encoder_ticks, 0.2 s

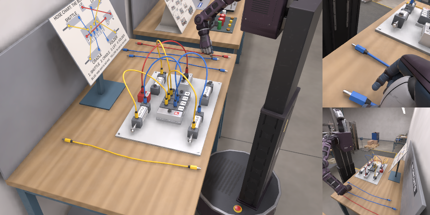R joints 61 39 -113 56 129 -70 -100, 359 -245 898, -38 -20 -91, -34 94 -6, 14, tips 13 20 104, 13 58 105, 6 36 62, -8 34 56, -18 33 51. Torso joints 873. Base. Camera -276 1276 1839, 42 -65 -64, -84 -54 -1
2745,2489,757,2689,3520,1246,905,14,13,20,104,13,58,105,6,36,62,-8,34,56,-18,33,51,873,0,0,2048

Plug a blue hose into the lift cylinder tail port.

2715,2481,760,2669,3510,1260,884,14,13,20,104,13,58,105,6,36,61,-8,34,56,-17,33,51,873,0,0,2048
